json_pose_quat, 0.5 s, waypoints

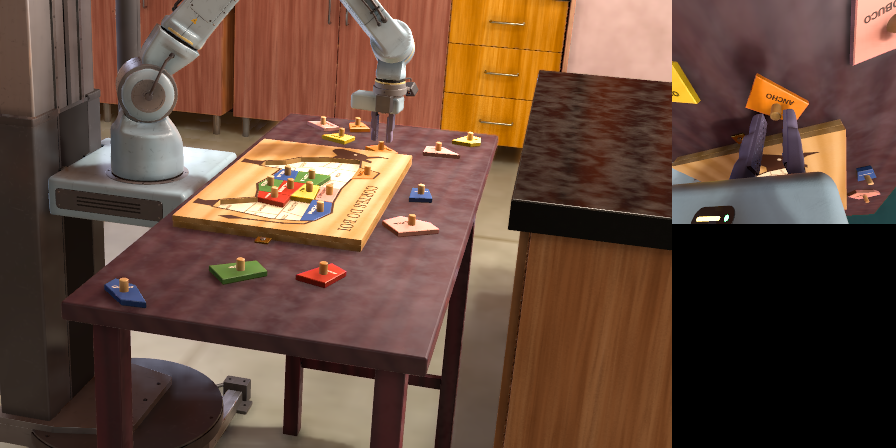R 523 171 40, 0 1 -100, 99 -13 0, 20. Base. Camera 846 -1803 575, -20 92 -35, 97 23 5
{"arm": {"position": [0.523, 0.171, 0.040], "rotation": [0.002, -0.750, -0.661, -0.004], "gripper": 0.020}, "base": [0.000, 0.000, 0.000]}

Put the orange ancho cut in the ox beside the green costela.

{"arm": {"position": [0.520, 0.172, 0.027]}}
